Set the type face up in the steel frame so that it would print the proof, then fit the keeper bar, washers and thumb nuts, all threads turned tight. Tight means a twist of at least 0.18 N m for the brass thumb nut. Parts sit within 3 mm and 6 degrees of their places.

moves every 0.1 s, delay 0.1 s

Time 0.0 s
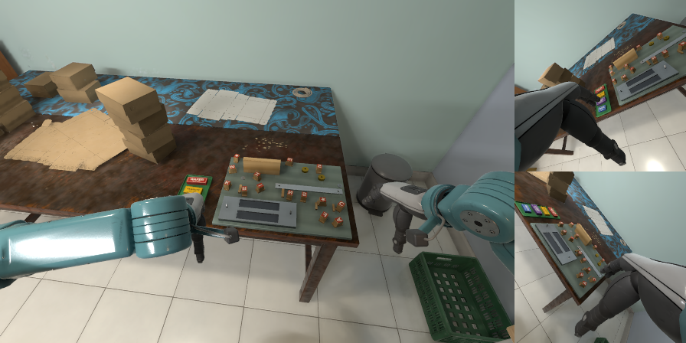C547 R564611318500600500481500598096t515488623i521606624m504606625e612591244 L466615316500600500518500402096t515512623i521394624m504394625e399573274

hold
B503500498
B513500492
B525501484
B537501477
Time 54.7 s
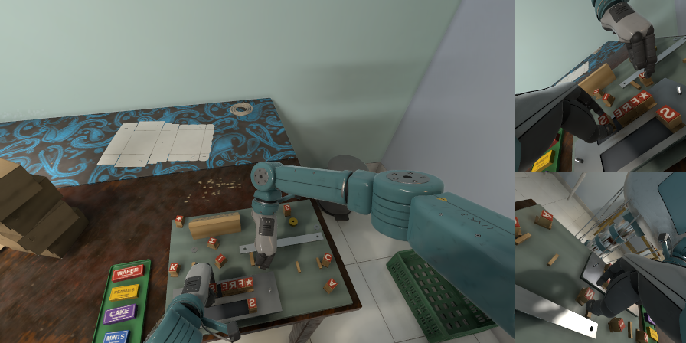C547 R501653319486599500498500400020t515522624i516571625m506544574e555577305 L471653299511598516518514403009t515470624i516438625m506455563e427614207

L505506502
L502504500
L501502498
L501501496
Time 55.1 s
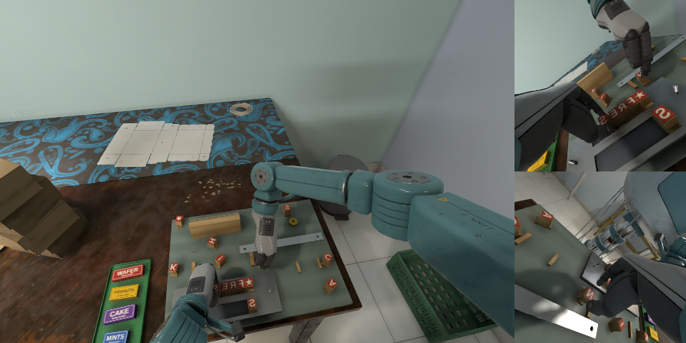C547 R501653319486599500498500400020t515522624i516571625m506544574e555577305 L472655299511598516518514403009t515470624i516438625m506455563e428614207

L501501498496500499500
L501502501492500498500
L501502504490500498500e498502519
L502502505491500499500e496501521
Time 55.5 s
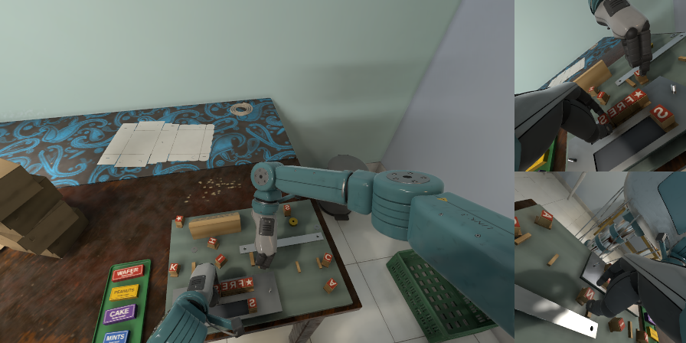C547 R501653319486599500498500400020t515522624i516571625m506544574e555577305 L472655300513599506519503402008t515470624i516437625m506455563e428615211

L501501504494500499500e494500516
L501501502e494500510
hold
hold
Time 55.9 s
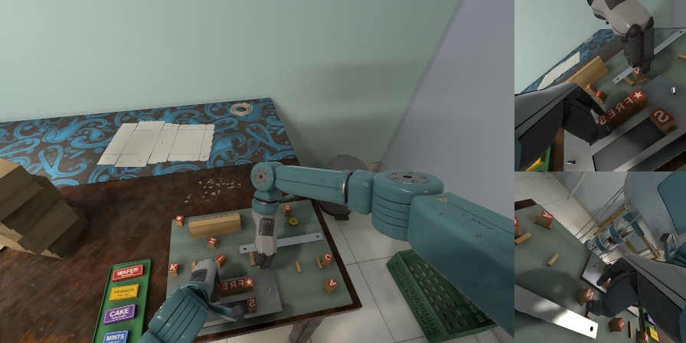C547 R501652319486599500498500400020t515522624i516571625m506544574e556577305 L473656300514599502519500402008t515470624i516437625m506455563e426615216

hold
R501508501501499500500t500505500i499495500 Lt501496499i501505499
R501515501t500511500i500490500 Lt501500500i500501500
R501514500500499499500t500503500i500498500 Lt500501500i500499500
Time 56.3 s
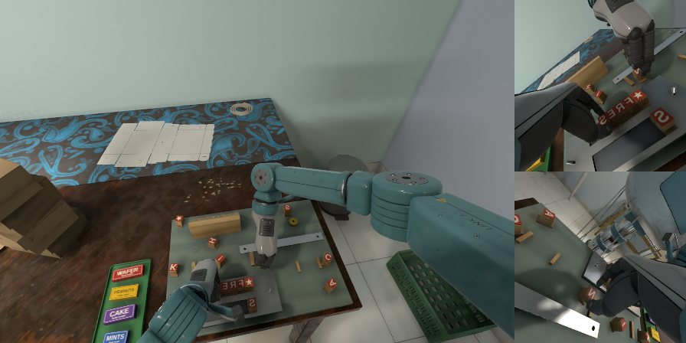C547 R501655319486599501499501400014t515526624i515567625m507544574e554578305 L473656300514599502519500402009t515470624i516437625m506455563e426615216

R500508500t501507498i501493498m500500498 L501501500t500502500i500498500
Rt500499500i500496500m499500500 Lt500502500i500498500
R500501500t500502500i500497500 L500499500t500503500i500497500
Rt500505499i500495499m500500499 L500493500500501500500t500505500i500494500m500501504
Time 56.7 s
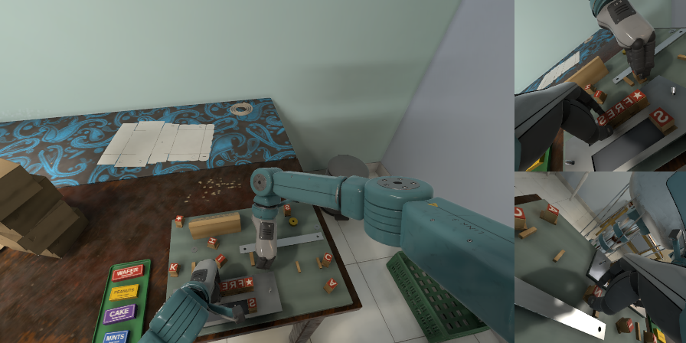C547 R501657319487599500499500400010t515529624i515563625m506544574e552579304 L473655300514599502519500402014t515473624i516434625m506455563e426615216

Rt501511497i501491497m500500497 L499486502500503501500m500500506
L498483507500511503500i499496500m500500506
R500499500i501491498m500500497 L498483512500521504500m500500506
R499494500m500500497 L497488517500531506500t500501500m500501505
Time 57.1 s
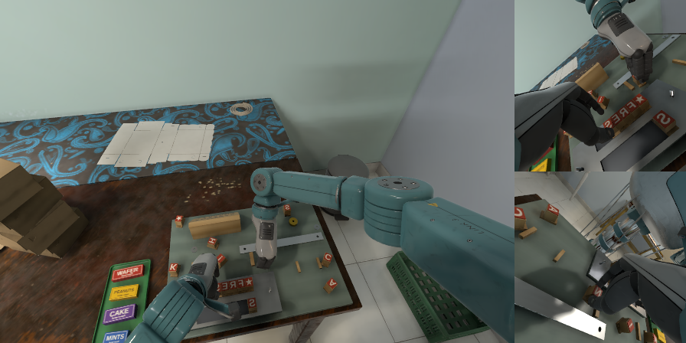C547 R501657319487599501499500400008t515530624i515563625m506544571e552579304 L472649303511599501503500400019t515477624i515429625m506456570e422614222

R499487499t501509498m500500497 L497493520501536507500m500500502
R497479494499499500500m500500497 L496497521502538507500m500500502
R494473487498498500500 L496500520503539507500
R488474476496495500500i502491497m500500497 L495501520504539506500
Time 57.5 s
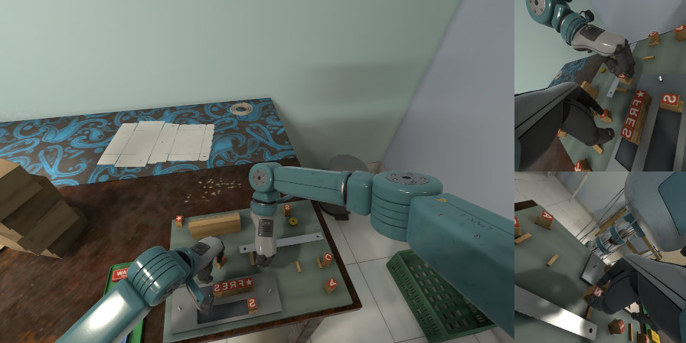C547 R500649317487599499500499400008t515530624i515563625m506544567e556576306 L471648311499600501450500413020t515477624i515429625m507456573e409607237

R483479467495493500500e498496502 L495502520504539505500
R480487461494492500500m500500497e491500500 L495503520505539505500
R480494460494492500500e486504497 L495503520506539504500
R482504463494493499500 L495503519507539503500
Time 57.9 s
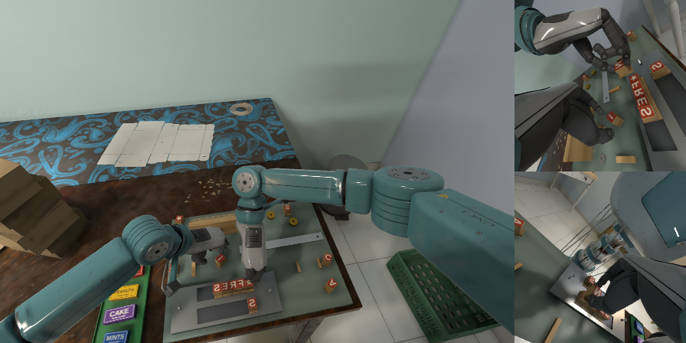C547 R492643301487599490511492401008t515530624i516562625m506544564e554576306 L469649320494599510411499454020t515477624i515429625m507456574e402596252

R485512469495494499500m500501499 L494503519508538502500
R490518479497496500500 L495505519507538501500
R494519488498497500500 L495505518507537500500
R498516495 L496505515506532499500
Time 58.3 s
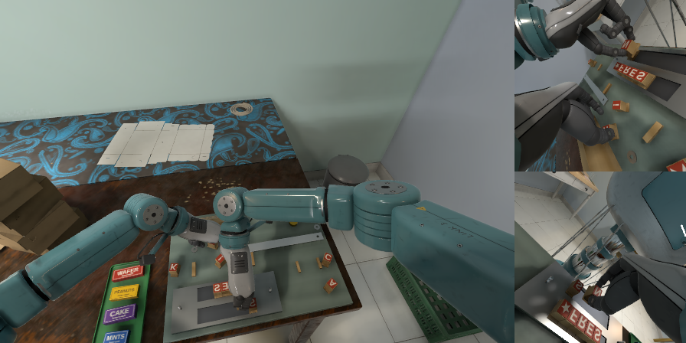C547 R488650291489598485518487403008t515530624i516562625m506545563e547581302 L466651328501597522400500507020t515477624i515429625m507456574e405590263

R499511498 L497504512505525498500
R500506500 L498504507503516499500
R500502500 L499504504502508500500
hold
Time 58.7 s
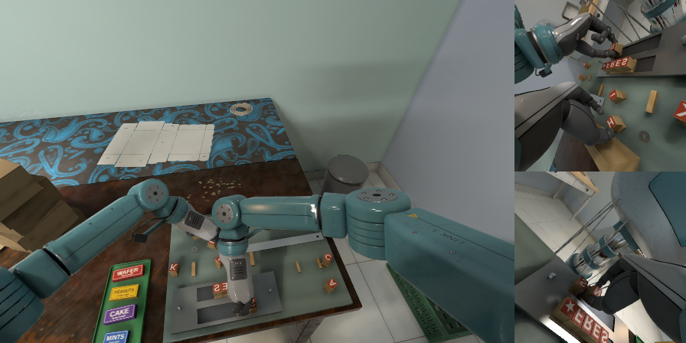C547 R488653291489598484518486403008t515530624i516562625m506545563e545583301 L465652332509596526405500532020t515477624i515429625m507456574e411588269

hold
hold
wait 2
R503502501
R506505501500501501500
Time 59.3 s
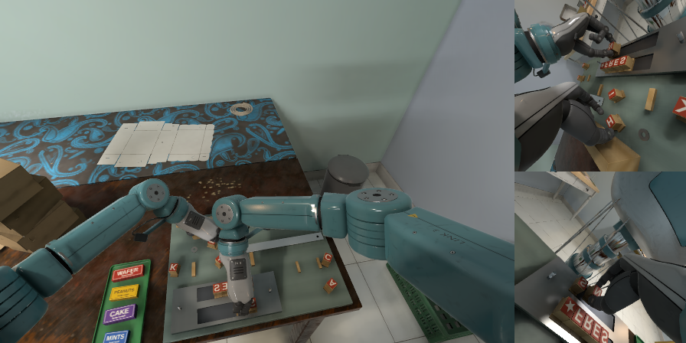C547 R488653291489598484518486403008t515530624i516562625m506545563e546583301 L465653332509596526405500532020t515477624i515429625m507456574e411588269

R505505501
R502504501500500500500
R500502502
R499501503
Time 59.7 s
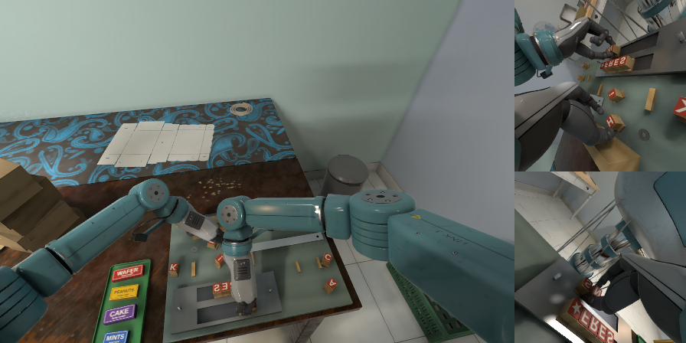C547 R489655291489598484518486403008t515530624i516562625m506545563e547583301 L465653332509596526405500532020t515477624i515429625m507456574e411588269

R500501502504500501500
R501501499508500501500
R503502497509500501500
R503502497509500502500
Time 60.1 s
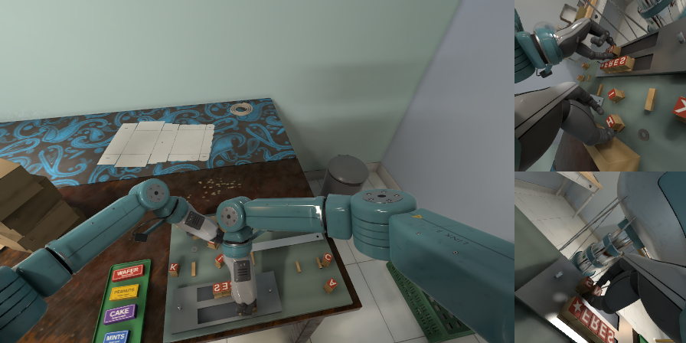C547 R489655291488599491518493402008t515531624i516563625m506545563e550583301 L465653332509596526405500532020t515477624i515429625m507456574e411588269

R502501497
R501500498
R500501499
R500502500500500500500
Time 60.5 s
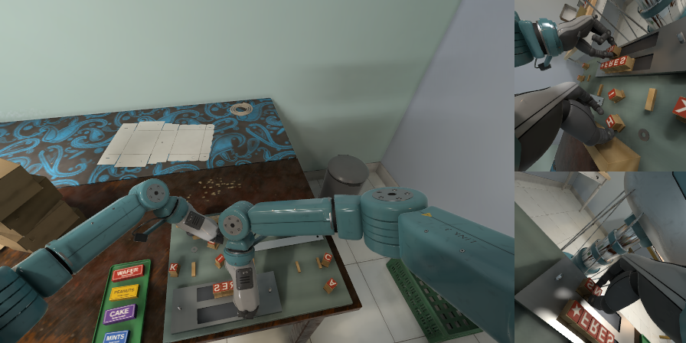C547 R490656291486599497518500402008t515531624i516563625m506545563e552583302 L465653332509596526405500532020t515477624i515429625m507456574e411588269

R500501500
hold
hold
Rt500504499i500495499 L500507500t500495500i500506500
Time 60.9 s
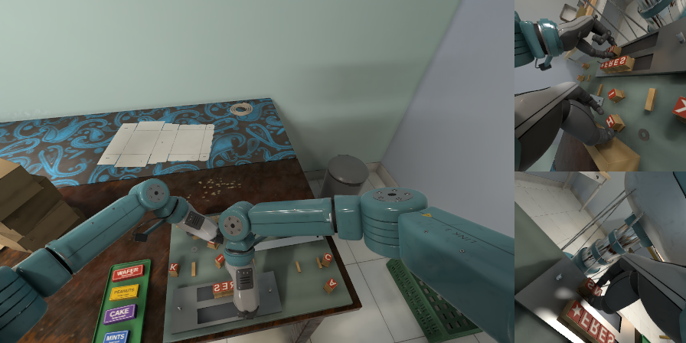C547 R490656291486599497518500402008t515531624i516563625m506545563e552583302 L465653332509596526405500532020t515477624i515429625m507456574e411588269

Rt501500500i500499500 L500514499t500489500i501511500
Rt500499500i500501500 L500514499t500497500i500504500
Rt500499500i500502500 L500508500i500502500
Rt500498500i500502500 Lt500500499i500503499
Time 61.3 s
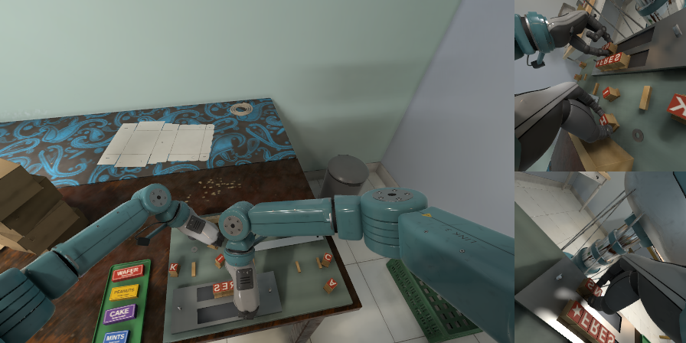C547 R490656291486599497518500402011t515529624i516565625m506545563e552583301 L465658332509596526405500532012t515473624i515435626m507456574e413590269

R500499500t500497500i500503500e500497503 L500501500t501494499i501507499m500500499
R500493500e503494504 Lt501490498i501510497m500500497
R501486500500503500500m500499502e508493505 L500499500t501490498i501510497
R506482501500513500500t500499500i500501500m500499506 L500493500m500500497
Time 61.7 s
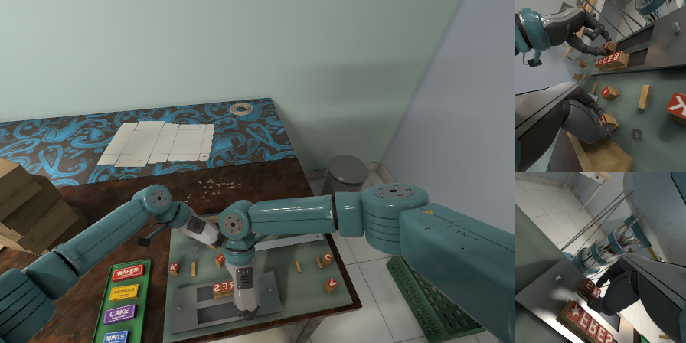C547 R490653291486599498517500401014t515526624i516568625m506545563e553581303 L466657332509596526405500532008t515471624i515438625m507456572e413590268

R511482502500523499500t500499500m500498507 L500485498500502500500t500490498m500500497
R515487503500532499500m500499507 L499477491500509499500m500500497
R516493503499537499500t500499500i499501500m500500505 L499474482499517498500m500500497
R517496503499539499500 L498478472498526497500
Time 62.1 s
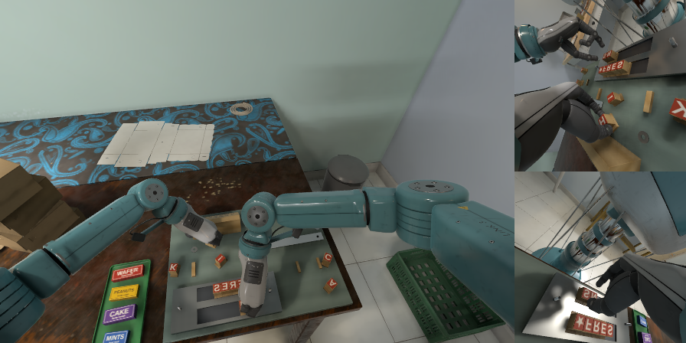C547 R497647292488599504467500406015t515526624i515569625m506543572e571580302 L465648326515596524412502548008t515471624i515438625m507456568e409588268

R518498503499540499500m500500502e547496487 L498485466497533496500t501490497m500500497
R518500504499540499500m500501502 L497493463496536496500
R518501504499540499500 L498499462496537497500m500500497
R517501504499540500500 L499504462495537498500
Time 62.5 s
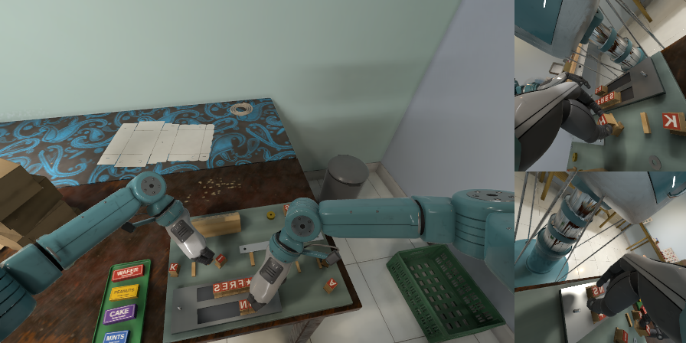C547 R504647294493599508425501434016t515525624i515569625m506544574e589579296 L465645312527596510442508581008t515470624i515438625m507456565e409586269

R517501504498540500500 L499508464495535498500
R518502503498540500500 L500513473496527498500m500499498
R518502504498540500500 L500516482497518499500
R517501504498540500500 L500513491498509500500
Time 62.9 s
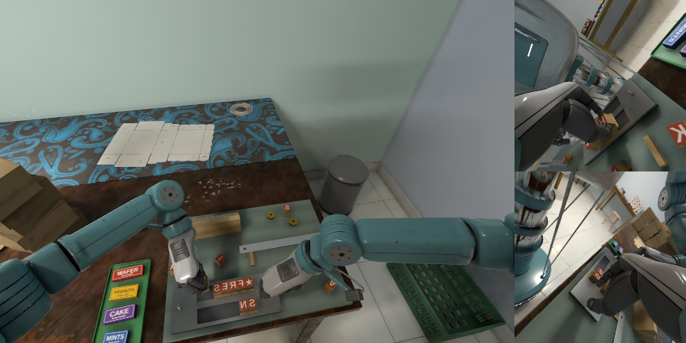C547 R511648295499600508401500486016t515525624i515569625m506544574e603580285 L465650300530595493479513597009t515470624i515438625m507455563e414587271

R517502504499540500500 L500509496
R518502505499541500500 L500505499500501501500
R518502505499541500500
R518502505499540500500
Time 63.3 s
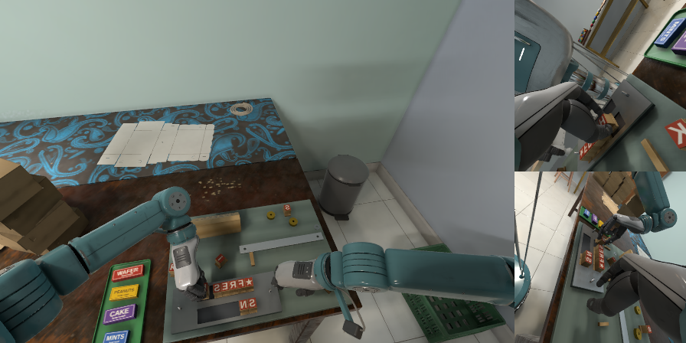C547 R519648297503600506410500544016t515525624i515569625m506544574e609585270 L465652299529595492482514597009t515470624i515438625m507455563e416588271

R517502505499540501500
R517502505500541501500
R518502505500541501500
R518502505500540501500e488519479
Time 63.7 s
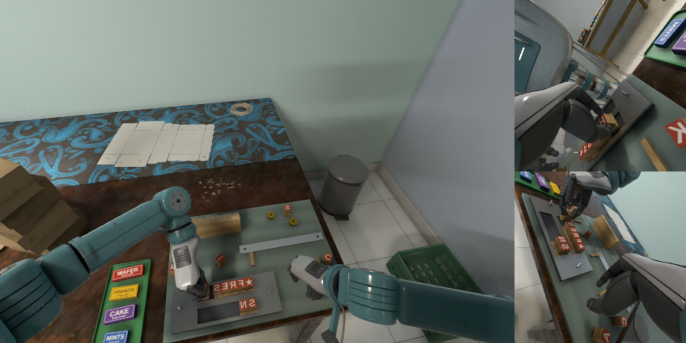C547 R527649299503600502456500590016t515525624i515569625m506544574e608593258 L465652299529595492482514597009t515470624i515438625m507455563e416588271

R518502505499540501500e484519482
R518502504499540501500e480521482
R518502504500541500500e477521483
R518502504500541500500
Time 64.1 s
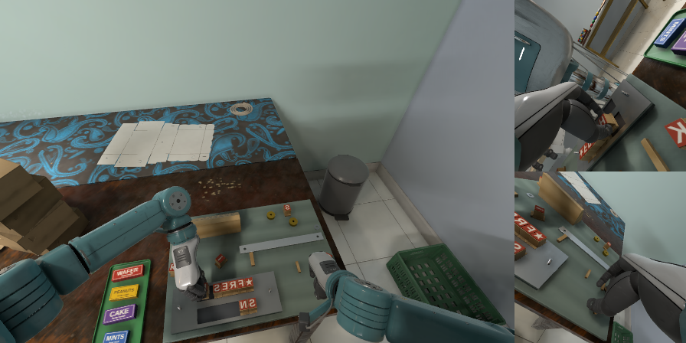C547 R535649301502600500513500599016t515525624i515569625m506544574e601601251 L465652299529595492482514597009t515470624i515438625m507455563e416588271

R517503504500540501500
R517504503500539501500
R516504503500537500500
R513505503500532500500e475513497
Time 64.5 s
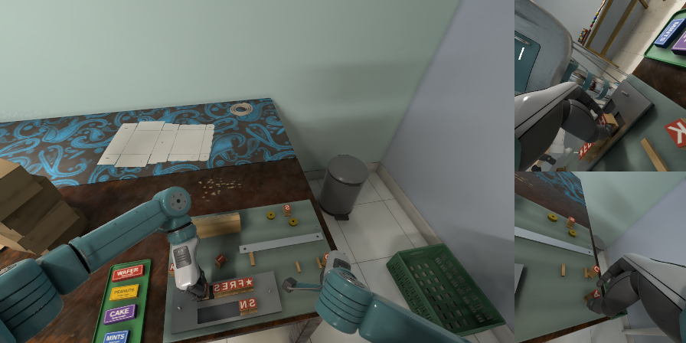C547 R542651303500600500559500581016t515525624i515569625m506544574e590608245 L465652299529595492482514597009t515470624i515438625m507455563e416588271

R510505503500525500500
R507504502500516500500
R503503500500508500500
hold
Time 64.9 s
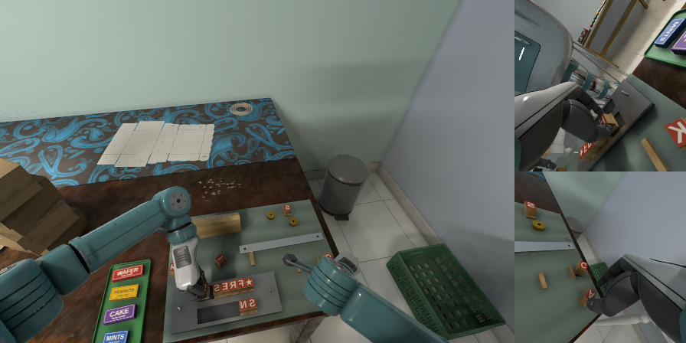C547 R545652303499600500578500563016t515525624i515569625m506544574e584610244 L465652299529595492482514597009t515470624i515438625m507455563e416588271

hold
hold
Rt500497500i500502500 L503503500500500499500
L506506500
L506506500
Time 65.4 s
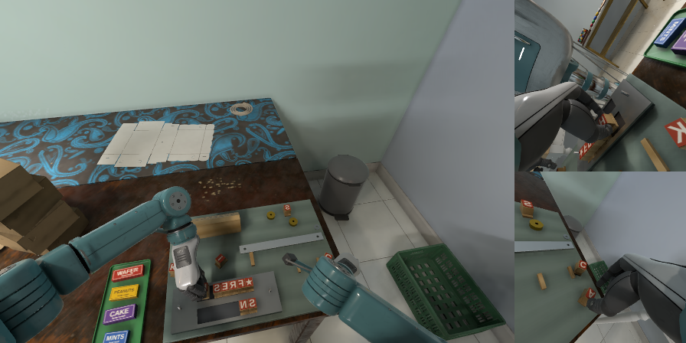C547 R545652303500600500578500563018t515524624i515570625m506544574e584611244 L466653299530595492482514597009t515470624i515438625m507455563e417588271

L503504501
L500502502
L499501503501500500500
L500501502504500501500
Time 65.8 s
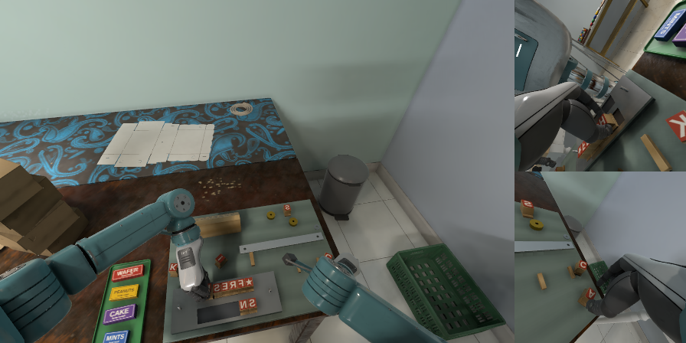C547 R545652303500600500578500563020t515523624i515571625m506544574e584611244 L467655299530595492482514597009t515470624i515438625m507455563e418588272

L501501499508500501500e487499496
L502502497510500501500
L503502496509500501500
L503502497505500501500
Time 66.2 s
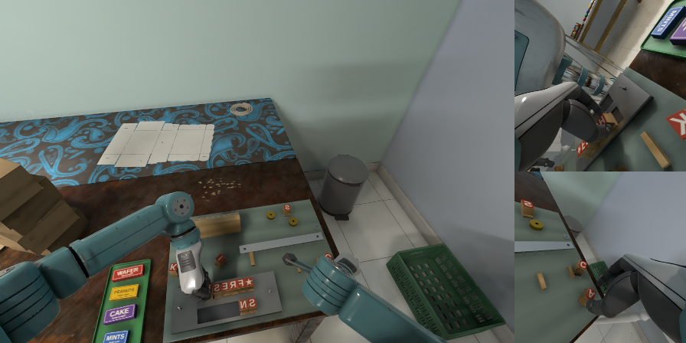C547 R545652303500600500578500563020t515523624i515571625m506544574e584611244 L467655299528596502482503598008t515470624i515437625m507455563e413589269

hold
hold
L501501500
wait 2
R501508501500500499500t500502500i500497500 Lt501494498i501507498
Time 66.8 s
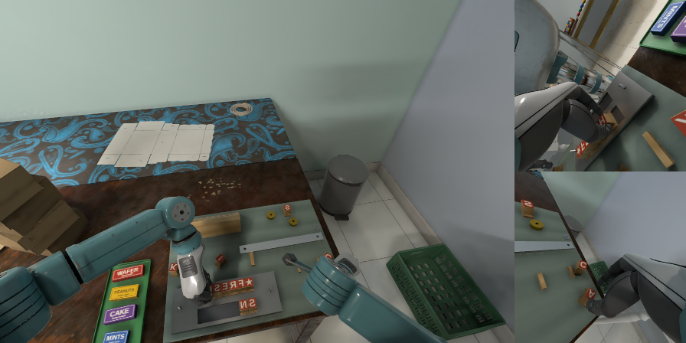C547 R545652303500600500578500563020t515523624i515571625m506544574e584611244 L468656299528596505482500598008t515470624i515438625m507455562e413589269

R501515501t500508500i500491500 Lt500498500i500502500
R500513501500501499500t500501500i500498500 Lt500501500i500499500
R500508500t501505499i501495498m500500498 Lt500501500i500499500
Rt500502500i500496500m500499500 Lt500502500i500498500
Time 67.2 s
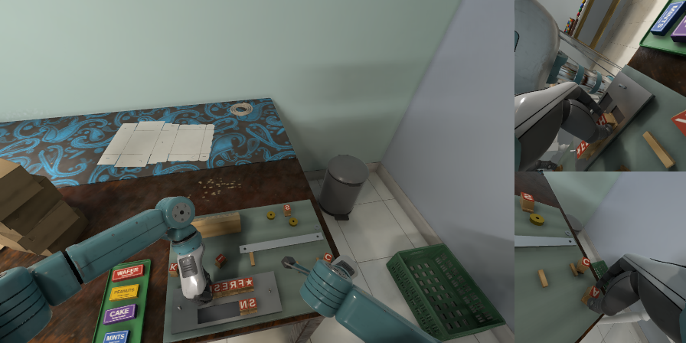C547 R545657304501600500578499562013t515526624i515566625m506544574e583611244 L468656299528596505482500598010t515471624i515436625m507455562e413589269

R500501500i500496500 L500499500t500502500i500497500
Rt500502501m500500501 L500492500t500505500i500494500m500500502
Rt500501500i500499499 L499485501501498500500t500505500i500494500m500501506
R499495500500498500500t501505499i501496499m500500498 L495484505500490501500m500502507
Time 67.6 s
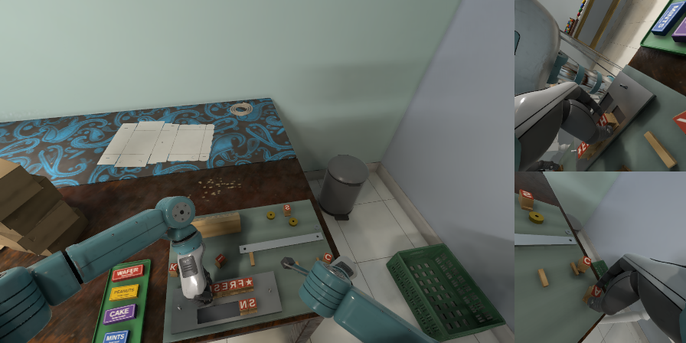C547 R545658304501600500579499562010t515528624i515563625m506543574e583611243 L468654299528596505482500598016t515475624i515432625m507455564e411588269

R498490499500495500500t501509497i501492497m500500497 L491486511499481502500m499501507
R493488498501487500500m500500497 L486489517499471502500m499500506
R488488497501477499500t501509498i501490498m500500497e518492506 L483491520498464503500
R483489497501469499500m500500497e524489509 L482493522497461503500
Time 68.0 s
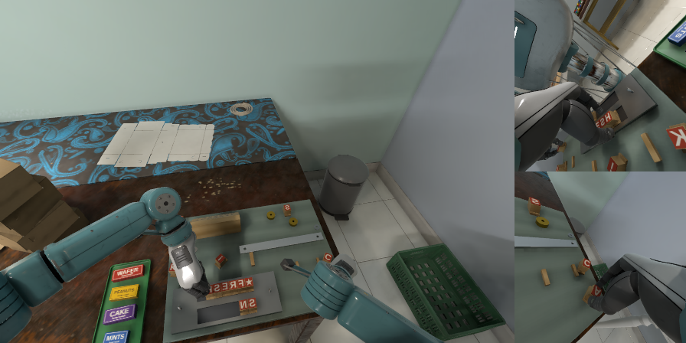C547 R543654303501600501569499572008t515530624i515562625m507544572e587609245 L463648304522597513451500587019t515477624i515429625m506457572e404587265

R481491497500464499500m500500497e526486510 L482494524497461503500
R481493496500463500500m500500497e527484510 L482494524497461502500m500500501
R481494496501462500500e526483511 L482493524497461502500
R481496495501462500500m500500497e525482513 L482494523497461501500
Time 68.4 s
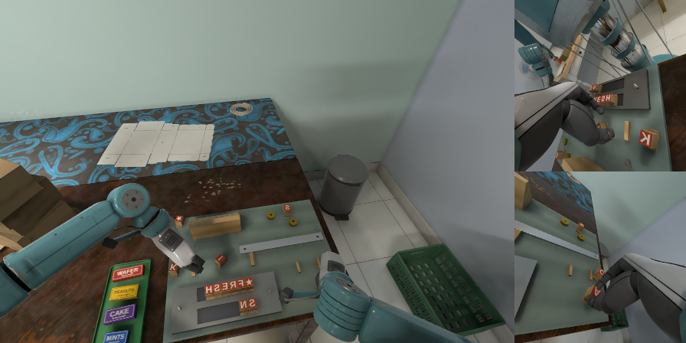C547 R535650302502600503524497597008t515529624i515562625m507544568e598603249 L455645315509598517412500547020t515477624i515429625m506457574e397587260

R481497495500462500500e523480516 L482494524497461501500
R481497496500463501500m500500497e521479518 L482494525496460500500
R481497496501463501500 L482495525496460499500
R480497496501462501500 L482495524496461499500
